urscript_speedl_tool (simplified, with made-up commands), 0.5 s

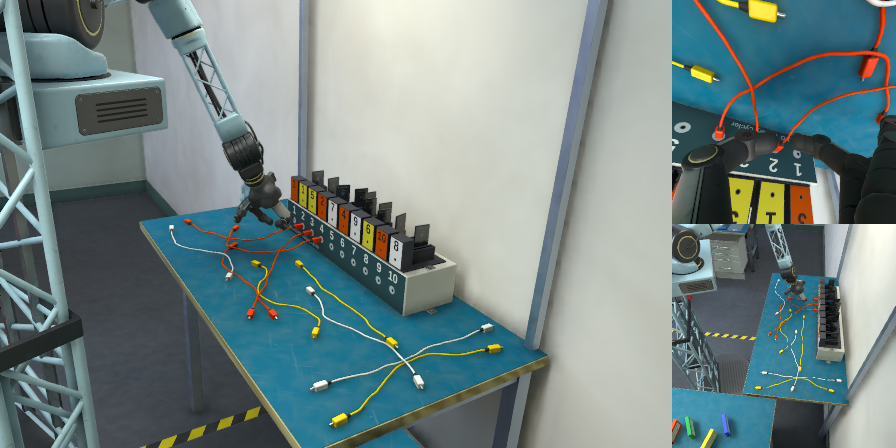R -158 608 1522, 26 88 39, -82 0 57, 13, tips 0 -19 158, 30 122 159, 0 17 161, -30 122 159. Camera 1493, 1 37 93, 100 -4 0

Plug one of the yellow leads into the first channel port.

speedl(in_tool([0.102, -0.062, -0.036, -0.33, 0.12, -0.59]), a=5)
rq_move(233)
set_thumb([0.000, 0.000, 0.000])
set_index([0.000, 0.002, 0.001])
set_middle([0.000, 0.000, 0.000])
set_ring([0.000, 0.002, -0.003])
